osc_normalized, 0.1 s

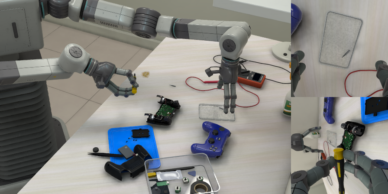R 492 424 876, 34 80 -50, -15 -48 -86, 10, tips 0 -14 144, 12 13 146, -12 13 145. L 594 743 824, 0 0 -100, -97 26 0, 124, tips 0 73 146, 12 -69 148, -12 -68 148. Camera 1587 58 1738, -74 28 -62, 35 94 1

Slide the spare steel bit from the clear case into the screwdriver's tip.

[0.000, 0.000, 0.000, 0.000, 0.000, 0.000, 1.00, 0.000, 0.000, 0.000, 0.000, 0.000, 0.000, 0.000, 0.000, 0.000, 0.000, 0.000, 0.000, 0.000, 0.000, 0.000, -1.00, 0.000, 0.000, 0.000, 0.000, 0.000, 0.000, 0.000, 0.000, 0.000]
